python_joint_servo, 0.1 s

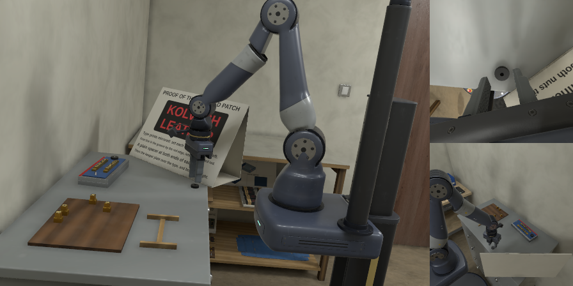R joints 17 24 116 1 40 -41, 373 -92 988, 0 0 -100, 40 -92 0, 38. Torso joints 587. Base. Camera 377 1059 1379, -5 -97 -23, -99 2 11
arm.servo_j([0.300, 0.412, 2.022, 0.010, 0.696, -0.718])
arm.gripper.move(0.038)
torso.move(0.587)
base.move(0.000, 0.000, 0.000)

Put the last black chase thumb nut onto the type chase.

arm.servo_j([0.304, 0.417, 2.017, 0.011, 0.696, -0.721])
